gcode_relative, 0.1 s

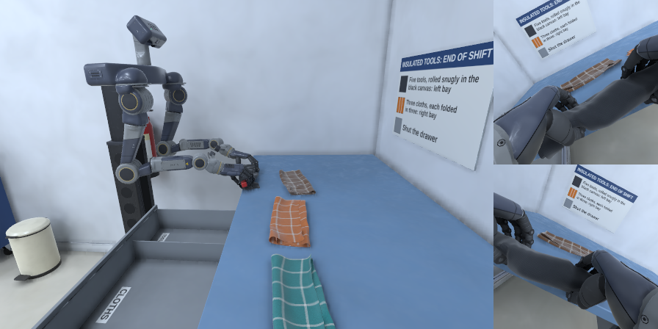R 485 -79 838, 43 26 -86, 89 0 45, 30, tips 14 24 125, 21 70 126, 4 68 125, -12 64 122, -27 66 109. L 488 62 839, 37 -25 -89, -92 0 -38, 36, tips 16 -26 123, 21 -73 125, 4 -80 126, -13 -80 121, -27 -74 109. Base. Camera 631 -1213 1282, -12 95 -30, 99 11 -4

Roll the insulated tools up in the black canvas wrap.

T1 G91 G1 X-0.1 Y0.1 Z2.7 A0.0 B0.0 C0.0 S13.1
T1 M100 (ring) 0.0 -1.1 0.0
T2 G91 G1 X0.0 Y-0.2 Z2.2 A0.0 B0.0 C0.0 S18.7
T2 M100 (middle) -0.5 1.0 -0.6
